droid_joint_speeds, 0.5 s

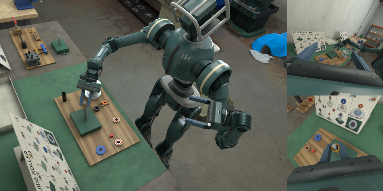R joints 51 39 -51 98 -120 56 2, 585 -113 170, 54 51 -67, 69 -73 0, 26. L joints 5 39 54 132 -65 84 -15, 328 307 423, 62 -78 -7, -78 -62 6, 110. Torso joints 481. Base. Camera 918 606 1095, -50 -48 -72, -79 59 15

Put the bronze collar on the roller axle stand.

[-0.18, -0.04, -0.06, -0.15, -0.09, -0.24, -0.11, 1.00, 0.00, 0.00, 0.00, 0.00, 0.00, 0.00, 0.00, 0.00, 0.000, 0.000, 0.000, 0.000]
